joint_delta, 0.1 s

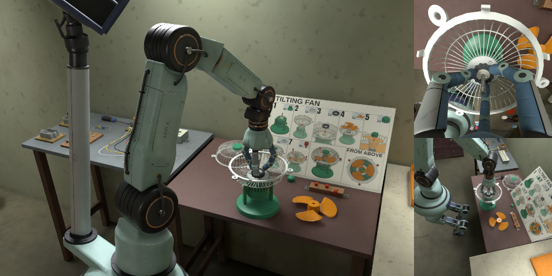R joints 7 3 116 2 49 90, 379 -48 149, 1 0 -100, -15 -99 0, 31, tips 0 -22 144, 25 6 144, -16 16 144. Torso joints 130. Base. Camera -505 -633 797, 66 60 -45, 65 -76 -5

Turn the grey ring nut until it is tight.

R499517502500486513485t500518492i470491485m521482485 B500500500
